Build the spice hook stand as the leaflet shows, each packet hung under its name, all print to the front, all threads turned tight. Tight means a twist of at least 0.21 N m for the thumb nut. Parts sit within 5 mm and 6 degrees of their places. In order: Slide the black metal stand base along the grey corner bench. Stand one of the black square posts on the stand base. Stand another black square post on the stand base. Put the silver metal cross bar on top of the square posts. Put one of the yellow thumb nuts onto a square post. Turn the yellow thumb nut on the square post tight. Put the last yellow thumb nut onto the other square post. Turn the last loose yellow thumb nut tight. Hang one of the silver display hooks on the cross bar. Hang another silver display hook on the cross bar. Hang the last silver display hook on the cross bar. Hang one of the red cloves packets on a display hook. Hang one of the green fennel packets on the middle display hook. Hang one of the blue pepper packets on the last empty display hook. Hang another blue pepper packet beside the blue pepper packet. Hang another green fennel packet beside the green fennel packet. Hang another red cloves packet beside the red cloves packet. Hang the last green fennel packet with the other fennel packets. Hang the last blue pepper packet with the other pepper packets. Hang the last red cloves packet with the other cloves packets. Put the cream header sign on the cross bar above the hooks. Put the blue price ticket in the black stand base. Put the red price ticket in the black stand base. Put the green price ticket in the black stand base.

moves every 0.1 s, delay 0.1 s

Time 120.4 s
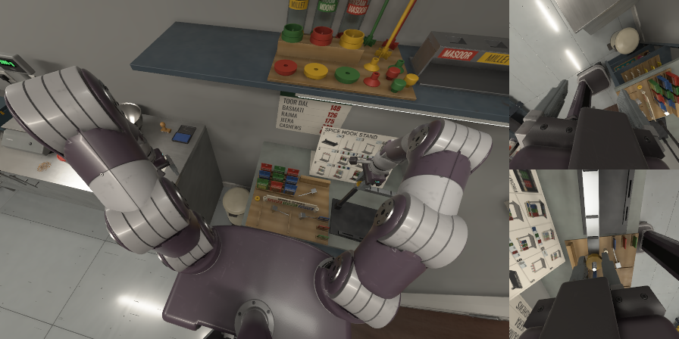C558 R614676342500600501485501401029e589567303 L418650332500600500581500559094e446540295

R500499499500507500500
R500499499500513500500
R500499498500515500500
R500499498501514500500
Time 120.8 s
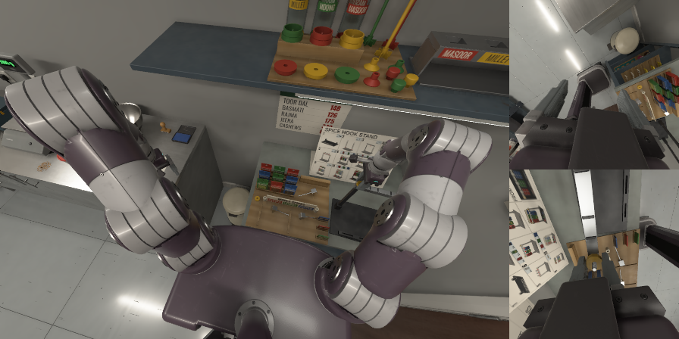C558 R614676342501600501473501404029e589567303 L418650332500600500581500559094e445540295

R500499499501512500500
R500499499500510500500
R500499499500506500500
hold
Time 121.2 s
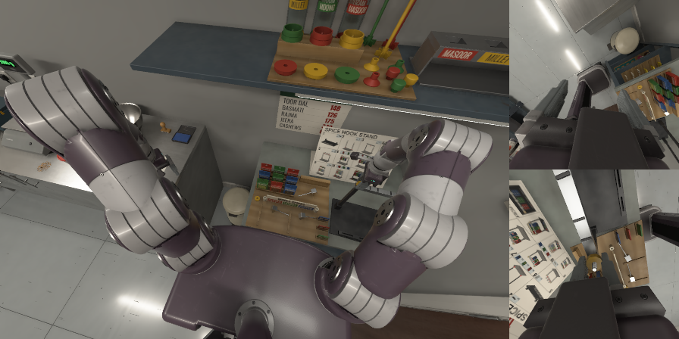C558 R614676342501600501457501410028e589567303 L418650332500600500581500559094e445540295

hold
R500499499500506500500
R500499499500512500500
R500499499500513500500
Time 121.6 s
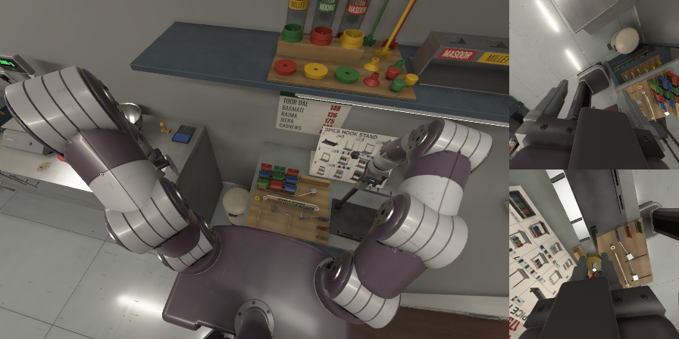C558 R614676342501600501451501413027e589567303 L418650332500600500581500559094e445540295

R499499498500511500500
R499499498500507500500
hold
hold
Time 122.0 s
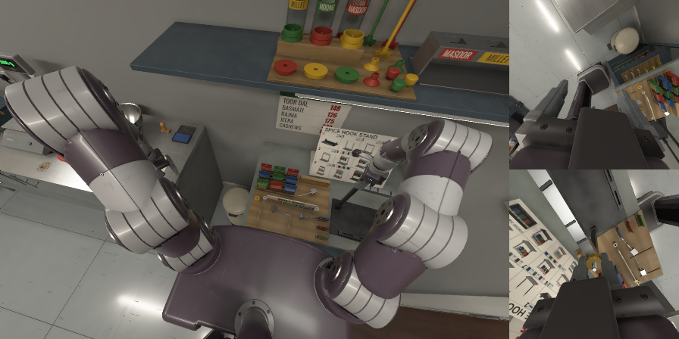C558 R614676342501600501441501419027e589567303 L418650332500600500581500559094e445540295

R500499499500501500513
hold
hold
hold
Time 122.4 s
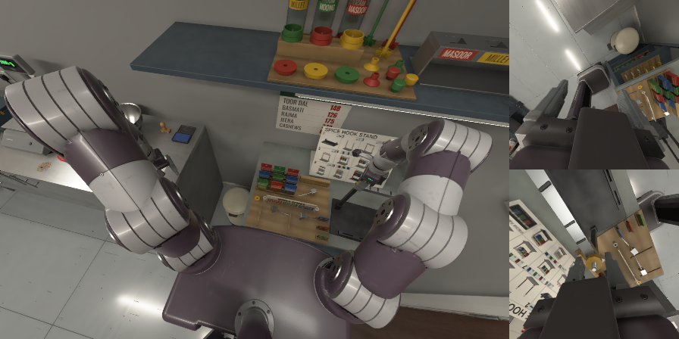C558 R614676342501600501440501420040e589567303 L418650332500600500581500559094e446540295

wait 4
R500498498
R500488498
R498477499501498500500
R487470501502489499500
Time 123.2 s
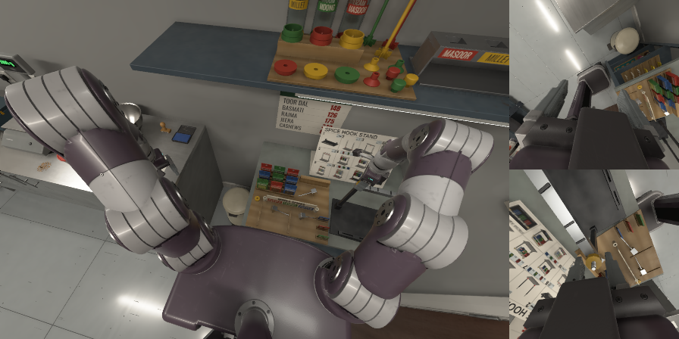C558 R614674341501600501440501420040e588565302 L418650332500600500581500559094e445540295

R474470503503478498500
R463480505504467496500
R455493506505460495500
R452503507505457495500
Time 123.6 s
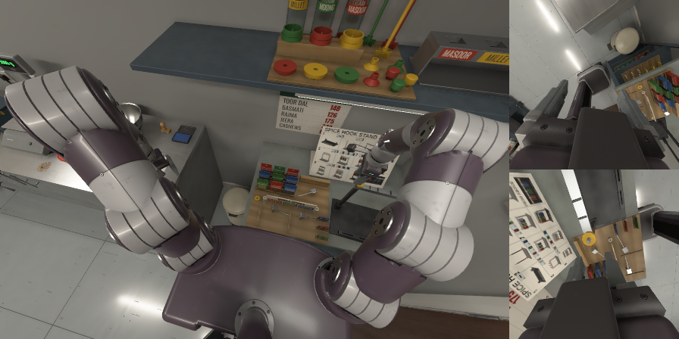C558 R604663343504600506468507406040e580556298 L418650332500600500581500559094e445540296

R452511507505456495500
R452519506504456495500
R452525506504455494500
R451527506503455494500
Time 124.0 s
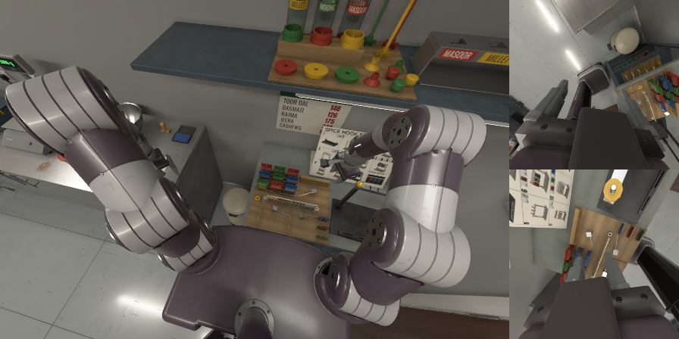C558 R584668347505599516533513406040e569555299 L418650332500600500581500559094e446540296

R450528505502455495500
R450529505501454495500
R450530505500455494500
R449530504499455494500
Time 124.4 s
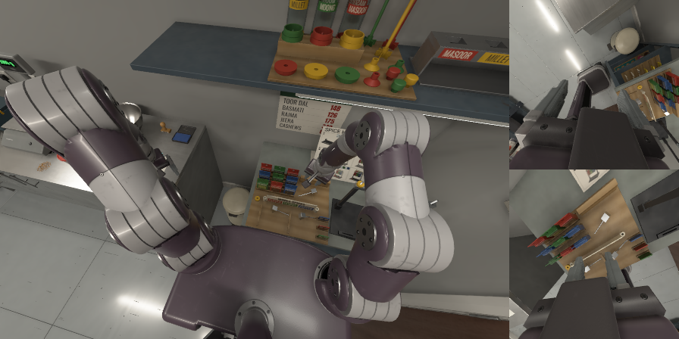C558 R563680350502598521585509449040e559562306 L418650332500600500581500559094e446540295

R449530504498454494500
R449531503497455495500
R449532503497455495500
R450536503496456495500
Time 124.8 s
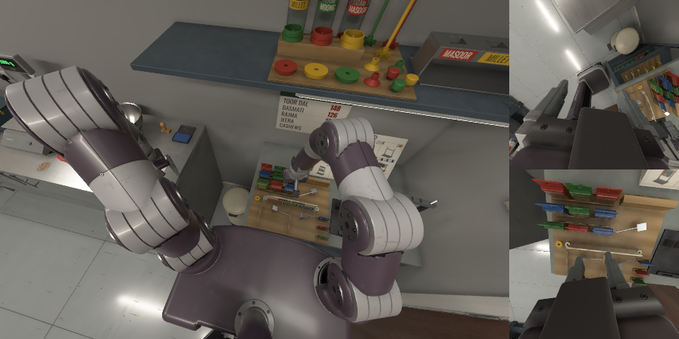C558 R541693352498599517599499514040e546574313 L418650332500600500581500559094e446540295

R452542502495458496500
R456546502495461497500
R459549502495463497500
R463550501495466497500
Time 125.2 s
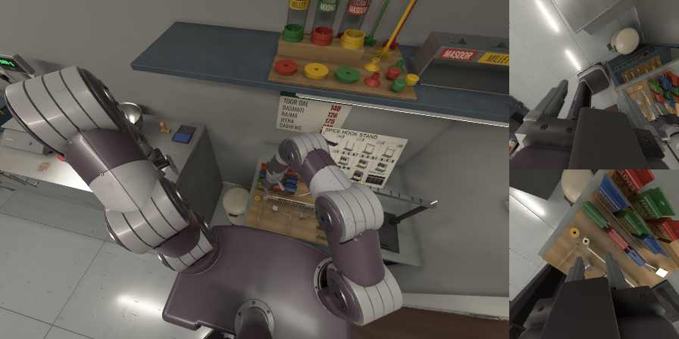C558 R520711354498600508572496570040e532593318 L418650332500600500581500559094e446540295

R468549501496471498500
R480540500498482499500
R492529498499492500500
R498515499
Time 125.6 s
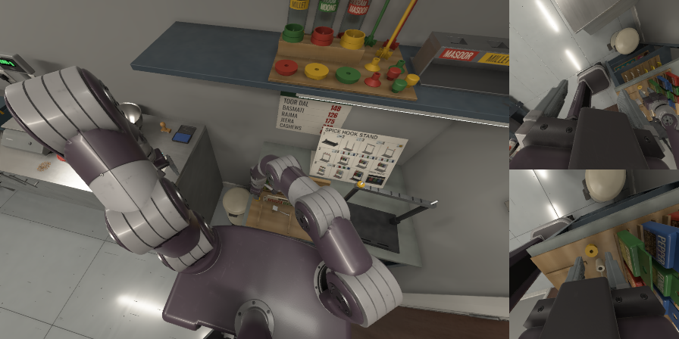C558 R507731355501600500538500593040e523617318 L419650332500600500581500559094e447540295

R500505499
R501501499501500501500
hold
hold
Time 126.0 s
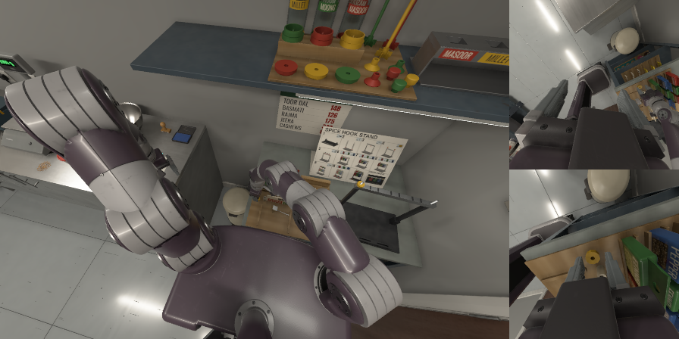C558 R506735355500600500535500594040e523621318 L419650332500600500581500559094e446540295

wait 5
R501499499
hold
hold
R501501497500499500500
R501503495501498500500
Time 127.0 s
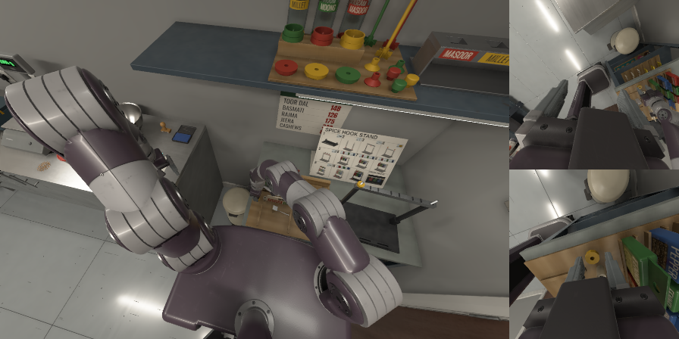C558 R506736355500600500535500594040e523621318 L419650332500600500581500559094e446540295

R501505496
R500506498
R500509498
R501510499
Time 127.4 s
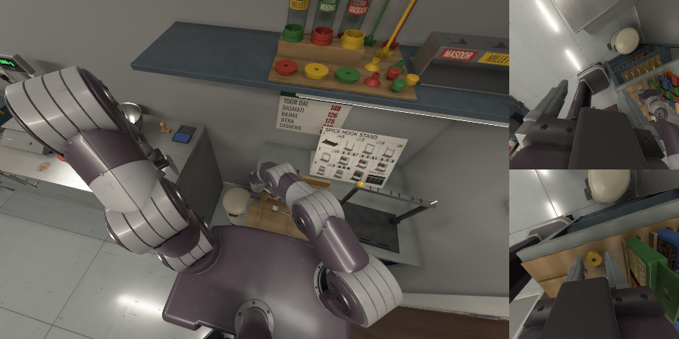C558 R506738354500600501534499594040e523623318 L419650332500600500581500559094e446540295

R501508499
R501505499500500500460
hold
hold
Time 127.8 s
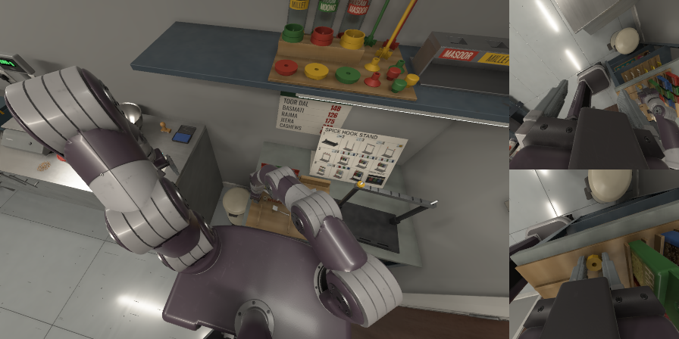C558 R506742354500600500534500594029e523628317 L419650332500600500581500559094e446540295

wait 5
R500498499
R500489499
R501476499
R505461497
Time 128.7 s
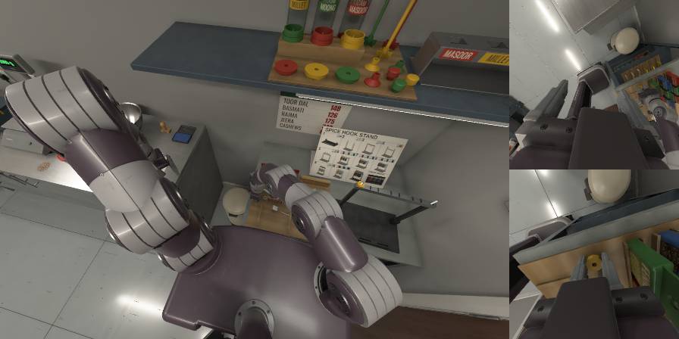C558 R506739354500600501534499594029e523625317 L419650332500600500581500559094e446540295

R510450495
R518445491
R526446488
R537453484
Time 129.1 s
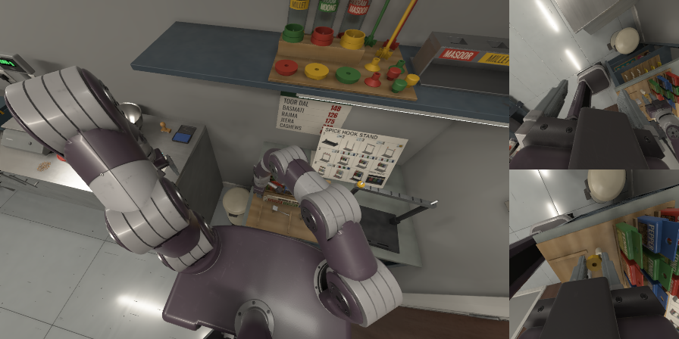C558 R512717352499600502534499594029e525603318 L419650332500600500581500559094e446540295

R546462480
R551469478499502499500
R553472477499503499500
R553473476499504499500
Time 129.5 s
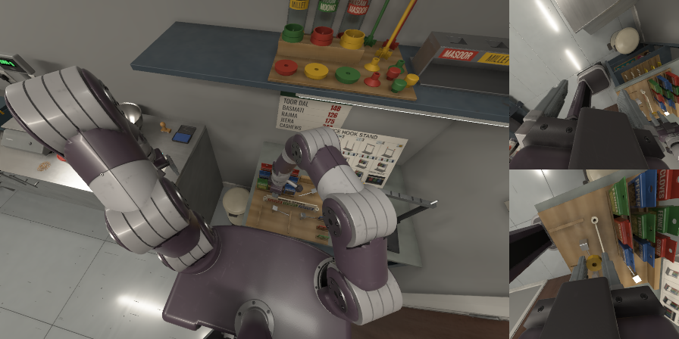C558 R531702344499600501535499594029e537583316 L419650332500600500581500559094e446540295

R553473476499505499500
R553473477499506499500
R554473477499507499500
R554473477499508500500
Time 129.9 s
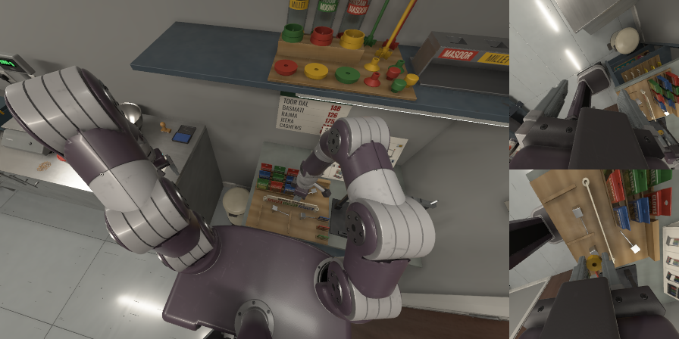C558 R554690334500600501543499590029e552569310 L418650332500600500581500559094e446540295

R553473476499509500500
R553473476499510499500
R553473477499510499500
R554473477499510499500
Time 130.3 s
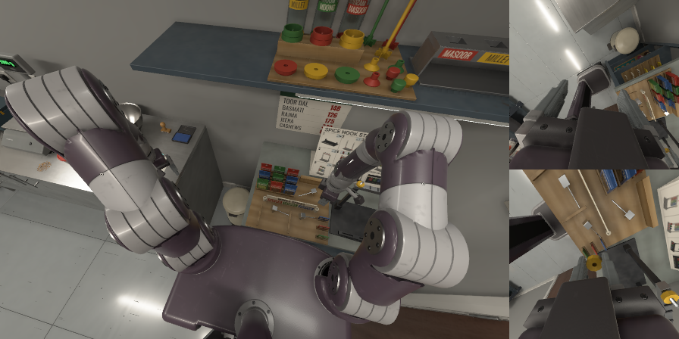C558 R576678325499600501555500584029e567558300 L418650332500600500581500559094e446540296

R554473477499511499500
R553473476498511499500
R553473477498510499500
R553473478499509499500
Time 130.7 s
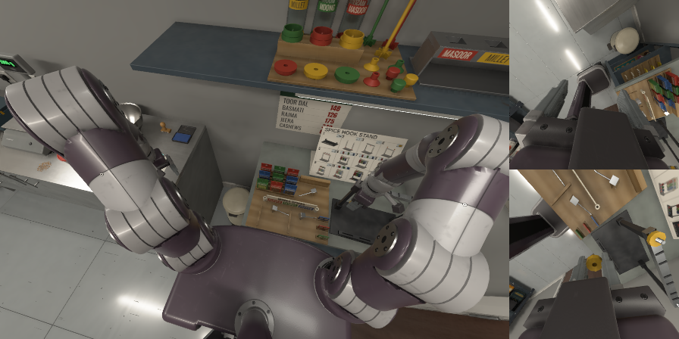C558 R599667316499600500567500574029e579550288 L418650332500600500581500559094e445540296

R553473477499509499500
R553474477499508499500
R554477477499507499500
R552491478499506500500
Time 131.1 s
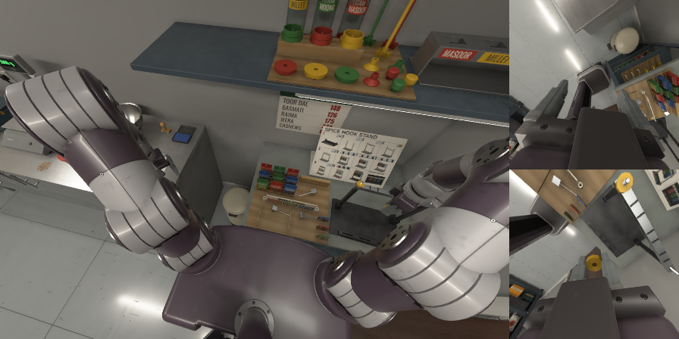C558 R622655307499600501576500565029e586546278 L418650332500600500581500559094e445540296

R548507479499504500500
R535516485500502499500
R520517491500502499500
R509510495
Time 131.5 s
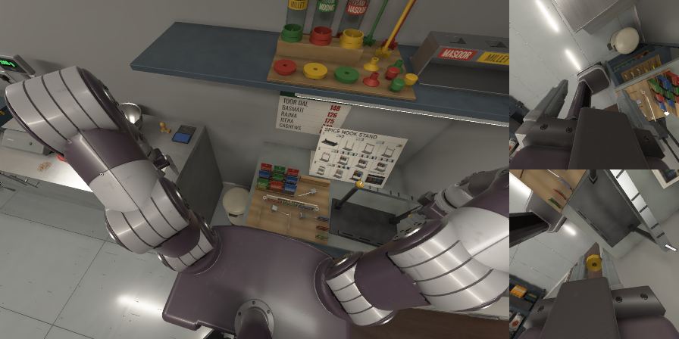C558 R639659299499600500579501561029e596551275 L418650332500600500581500559094e445540296

R502503498
hold
hold
hold
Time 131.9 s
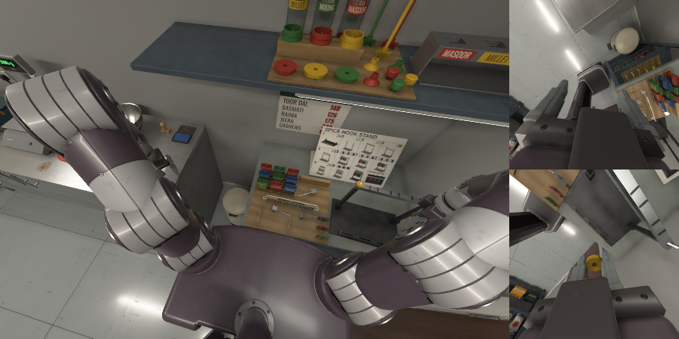C558 R640661299499600500580501561029e599553275 L418650332500600500581500559094e445540296

R500500499
hold
hold
hold
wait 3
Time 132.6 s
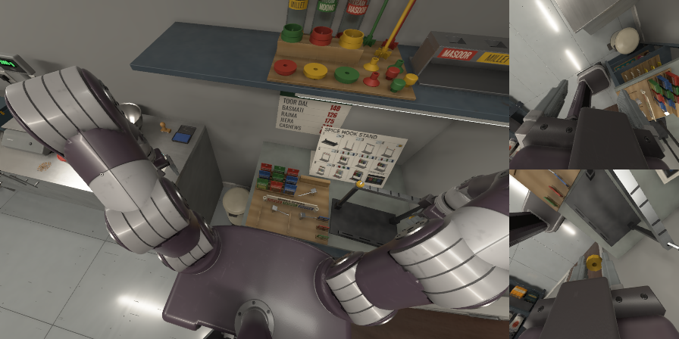C558 R640661299499600500580501561029e599553275 L418650332500600500581500559094e445540296

R498499499
hold
hold
hold
B500496500
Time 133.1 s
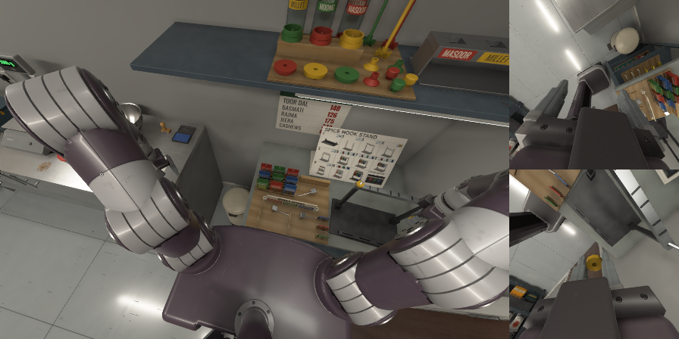C558 R640661299499600500580501561029e599553275 L418650332500600500581500559094e445540296

B500485501
B501470501
R506502498 B502457501
B502450502
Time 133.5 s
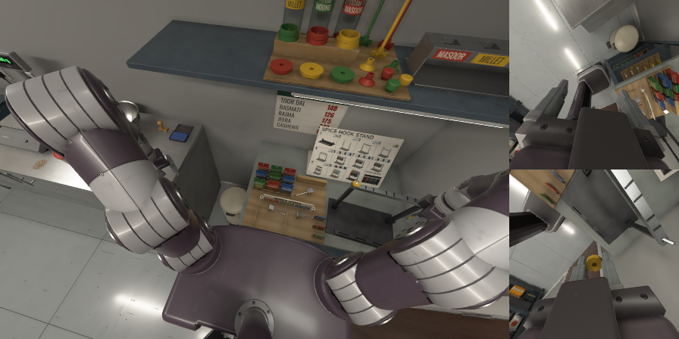C558 R642660298500600500580500561029e601553275 L420651332501600500581499559094e447540295

B501448502
B501452502
B501461501
B501475501
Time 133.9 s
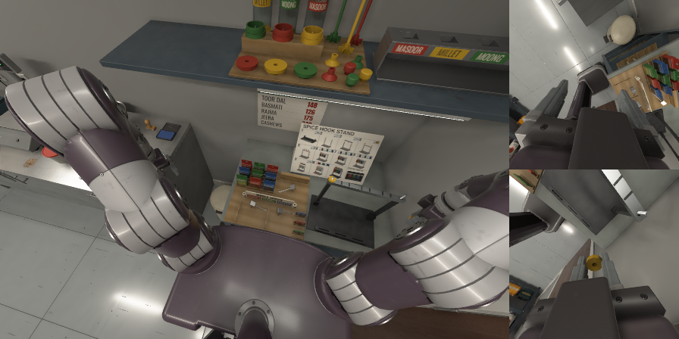C558 R639662299499600500580501561029e594553276 L417649332499600500581501559094e440540297

hold
hold
hold
hold
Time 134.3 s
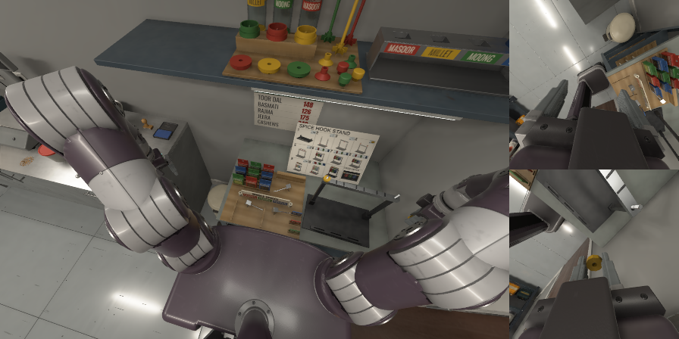C558 R639660299499600500580501561029e598552275 L417650332500600500580500559094e444540296

R504501498500500500500
hold
R502501498
hold
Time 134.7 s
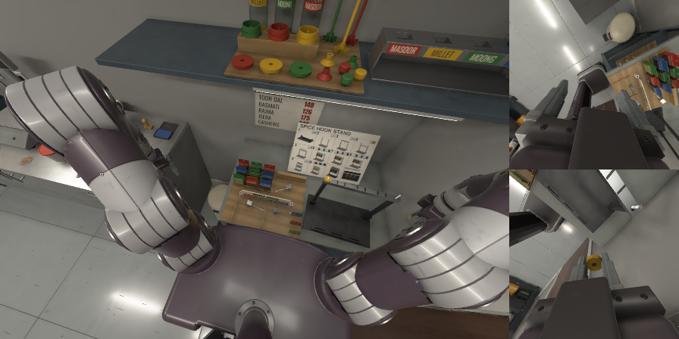C558 R640661299499600500580501561029e598553276 L418650332500600500581500559094e445540296

hold
hold
R501498509
R506498520
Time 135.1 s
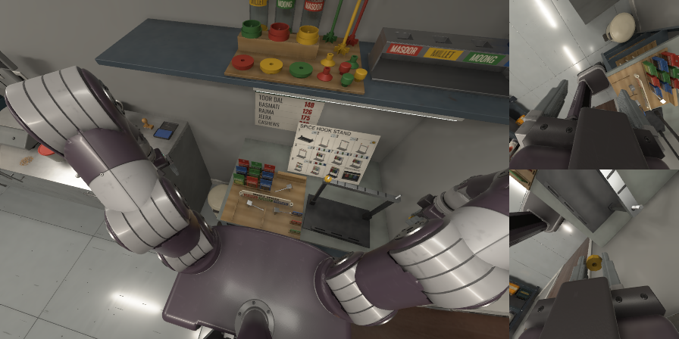C558 R640661299500600500580500561029e599553275 L418650332500600500581500559094e446540296

R509498533500499500500
R512497543
R512498548501500499500
R510501545501501499500
